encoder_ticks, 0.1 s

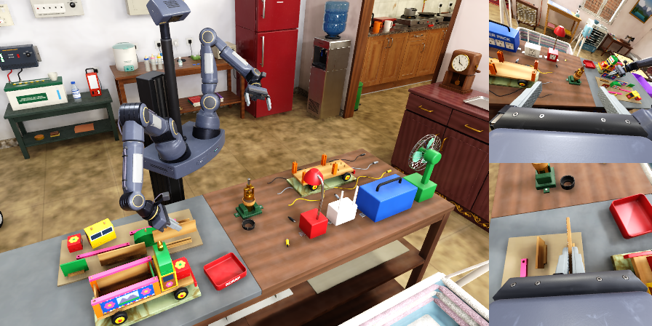R joints 56 37 -10 85 37 64 43, 371 -517 103, 40 50 -77, 78 -63 0, 5. L joints 29 -10 0 130 60 60 78, 369 191 358, 54 -74 -40, -68 -66 31, 110. Torso joints 545. Base. Camera 1063 -1225 995, -41 74 -53, 88 48 0
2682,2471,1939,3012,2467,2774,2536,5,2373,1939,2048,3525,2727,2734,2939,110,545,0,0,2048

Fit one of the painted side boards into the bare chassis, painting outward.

2669,2458,1939,3014,2464,2778,2553,0,2373,1939,2047,3525,2727,2734,2938,110,546,0,0,2048
